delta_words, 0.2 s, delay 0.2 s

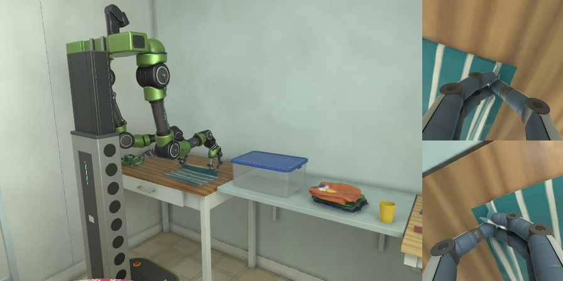R 13 567 1862, 1 100 0, -83 1 -56, 0, tips 0 -6 141, 12 7 143, -12 6 144. L -206 568 2050, 0 100 0, 48 0 88, 0, tips 0 6 145, 12 -4 147, -12 -5 147. Base. Camera 1400, 0 20 98, 100 2 0

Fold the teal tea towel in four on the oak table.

R right 5 down 23 away 4 tipaway 0 open 1t500516490i500487494m500486494 L right 5 down 22 away 5 tipaway 0t500473484i500521489m500522488 B500500500
